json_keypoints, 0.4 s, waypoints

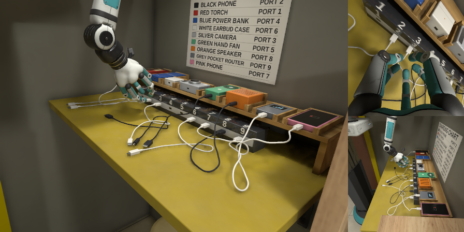R 494 23 77, 65 5 -76, -16 -97 -20, 30, tips 0 -23 147, 22 -7 146, 13 18 147, -14 19 146, -22 -7 146. Base. Camera 27 -681 300, 62 71 -34, 77 -64 5
{"arm": {"points": [415.8, 17.0, 167.7, 498.1, 47.3, 82.0, 490.0, -1.1, 71.8], "thumb": [0.0, -23.5, 146.5], "index": [21.9, -7.2, 146.5], "middle": [13.2, 18.4, 146.5], "ring": [-13.7, 18.7, 146.3], "little": [-22.2, -7.3, 146.3]}, "base": [0.0, 0.0, 0.000]}

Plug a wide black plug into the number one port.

{"arm": {"points": [403.5, 16.9, 169.5, 491.1, 9.3, 83.8, 461.3, -32.6, 73.1], "thumb": [0.0, -24.4, 146.5], "index": [23.3, -7.7, 146.6], "middle": [14.0, 19.4, 146.6], "ring": [-14.3, 19.8, 146.4], "little": [-23.7, -7.9, 146.5]}}
